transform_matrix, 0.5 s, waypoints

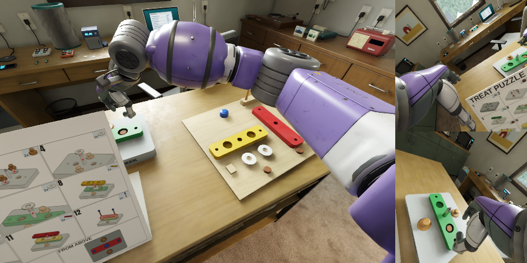R 608 -10 138, 0 0 -100, 84 55 0, 21, tips 16 22 107, 17 72 108, 7 43 73, -10 40 65. L 453 398 348, 0 0 -100, -100 0 0, 96, tips 15 12 123, 21 -106 124, 4 -106 125, -13 -107 122. Base. Head -27 45. Camera 178 -37 441, 62 -32 -71, -46 -89 0
right matrix: -0.547 0.837 0.002 0.608 0.837 0.547 -0.001 -0.010 -0.002 0.001 -1.000 0.138; gripper: 0.021; thumb: 0.016 0.022 0.107; index: 0.017 0.072 0.108; middle: 0.007 0.043 0.073; ring: -0.010 0.040 0.065
left matrix: 0.000 -1.000 0.000 0.453 -1.000 0.000 -0.002 0.398 0.002 0.000 -1.000 0.348; gripper: 0.096; thumb: 0.015 0.012 0.123; index: 0.021 -0.106 0.124; middle: 0.004 -0.106 0.125; ring: -0.013 -0.107 0.122
base: 0.000 0.000 0.000
head: -0.477 0.793

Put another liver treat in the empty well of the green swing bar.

right matrix: -0.609 0.793 0.001 0.536 0.793 0.609 -0.005 -0.091 -0.005 -0.002 -1.000 0.142; thumb: 0.016 0.022 0.106; middle: 0.007 0.043 0.074; ring: -0.010 0.040 0.066
left matrix: 0.001 -1.000 -0.001 0.453 -1.000 -0.001 -0.001 0.398 0.001 0.001 -1.000 0.348
